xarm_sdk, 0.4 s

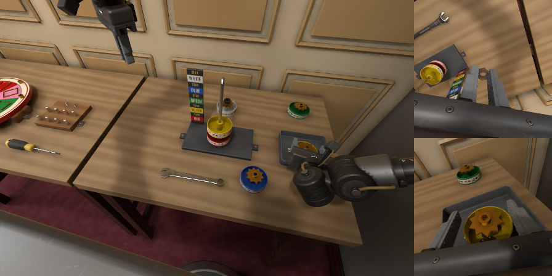R 590 -205 57, 93 -14 -34, -15 -99 0, 75. L 538 344 317, 0 0 -100, 59 80 0, 16. Base. Head 15 50. Camera 125 20 567, 62 17 -77, 26 -97 0
right.set_servo_cartesian([590.0, -204.7, 57.1, -179.7, -70.2, -8.7])
right.set_gripper_position(583)
left.set_servo_cartesian([538.1, 344.2, 316.9, 179.9, -0.2, 143.5])
left.set_gripper_position(124)
base.move(0.0, 0.0, 0.0)
head.move(14.9, 50.2)

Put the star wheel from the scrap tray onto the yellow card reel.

right.set_servo_cartesian([592.3, -204.9, 46.1, -180.3, -69.7, -8.2])
right.set_gripper_position(434)
left.set_servo_cartesian([538.0, 344.2, 317.0, 179.8, -0.2, 143.5])
left.set_gripper_position(0)
